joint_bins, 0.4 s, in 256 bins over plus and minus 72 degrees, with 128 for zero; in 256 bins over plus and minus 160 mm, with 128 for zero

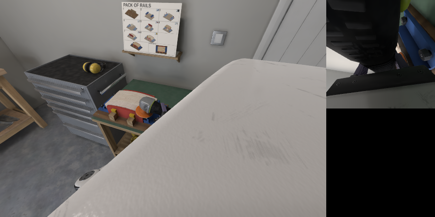R joints -1 55 103 110 43 -72 11, 585 -515 143, 76 -64 11, 21 8 -97, 61. Torso joints 668. Base. Head -52 42. Camera 222 -66 666, 46 -58 -67, -79 -62 0

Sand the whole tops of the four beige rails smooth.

128 128 128 128 128 128 128 118 128 128 128 128 128 128
